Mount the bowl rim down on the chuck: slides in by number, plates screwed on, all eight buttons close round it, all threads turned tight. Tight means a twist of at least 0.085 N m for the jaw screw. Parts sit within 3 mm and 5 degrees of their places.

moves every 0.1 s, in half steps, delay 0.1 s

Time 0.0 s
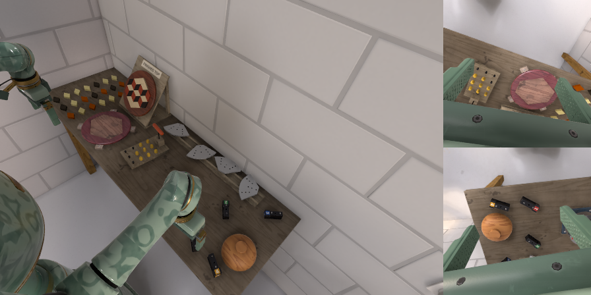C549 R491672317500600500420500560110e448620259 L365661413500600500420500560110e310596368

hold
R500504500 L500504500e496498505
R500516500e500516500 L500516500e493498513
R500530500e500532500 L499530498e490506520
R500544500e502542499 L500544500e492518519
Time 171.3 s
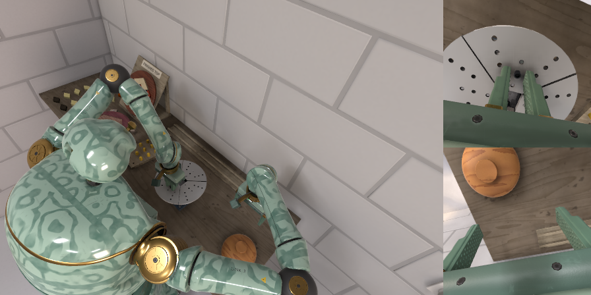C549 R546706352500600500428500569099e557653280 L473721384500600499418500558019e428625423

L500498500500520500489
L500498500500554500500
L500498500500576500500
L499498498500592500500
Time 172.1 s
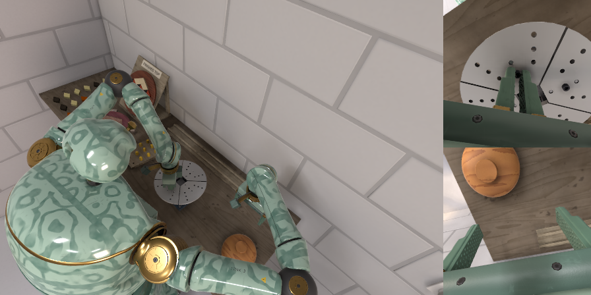C549 R546706352500600500428500569099e557653280 L473721384500600500502500600008e427635431

L500498500500610500500
L500498500500608500500
L500498500500608500500
L500498500500608500500
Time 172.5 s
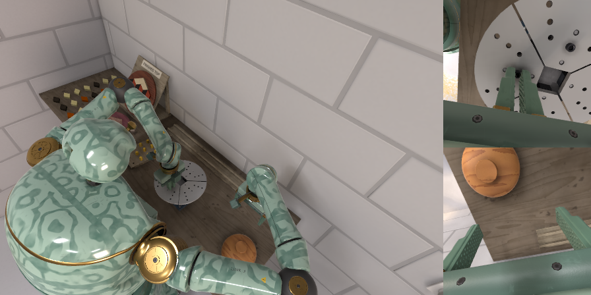C549 R546706352500600500428500569099e557653280 L473721384500600499574501567008e426645435

L500498500500608500500
L501498502500608500500
L501498502500610500500e499548508
L503498500499608498500
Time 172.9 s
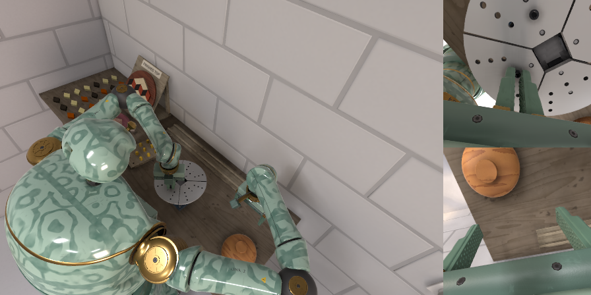C549 R546706352500600500428500569099e557653280 L473721384499600500600501492008e426654438

L503500500499608498500
L503500500500608497500
L503498500502608499500e501548502
L503498500502608499500
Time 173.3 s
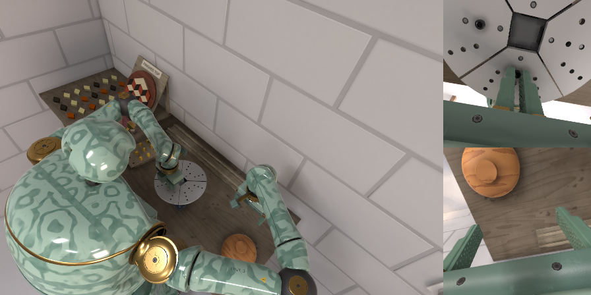C549 R546706352500600500428500569099e557653280 L472721384500600499563500422008e426664439

L503498500499610498500
L503498500499608498500
L503498500500608497500
L503498500500608497500e501546492
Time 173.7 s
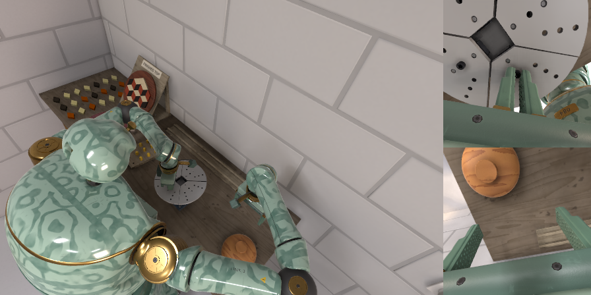C549 R546706352500600500428500569099e557653280 L473721384500600499486499401008e426674439

L503498500500608500500
L502498499500610500500
L502498499500608497500e502546486
L502498499500608497500
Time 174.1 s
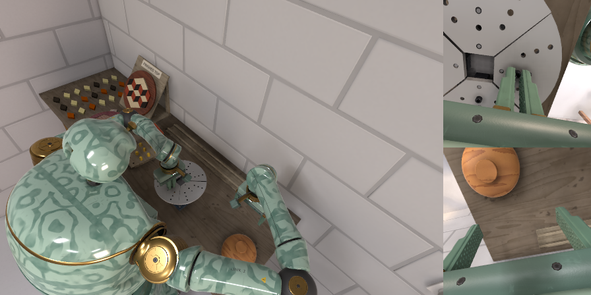C549 R546706352500600500428500569099e557653280 L473721385500600500418500442008e426683437

L502498499500606500500
L502498499500586500500
L503498498500560500500
L502498499500532500500
